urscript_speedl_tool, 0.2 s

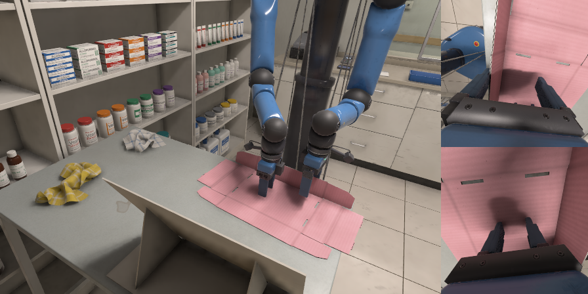R 182 604 777, 0 100 0, 51 0 86, 47. L 318 561 749, 0 100 0, -58 0 -82, 94. Base. Camera 1439, 2 50 87, 100 -4 0

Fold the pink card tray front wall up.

speedl(in_tool([0.000, 0.000, 0.000, 0.00, 0.00, 0.00]), a=5) # right
rq_move(128) # right
speedl(in_tool([0.002, 0.036, -0.001, 0.00, 0.00, 0.00]), a=5) # left
rq_move(0) # left
set_base([0.000, 0.000, 0.00])
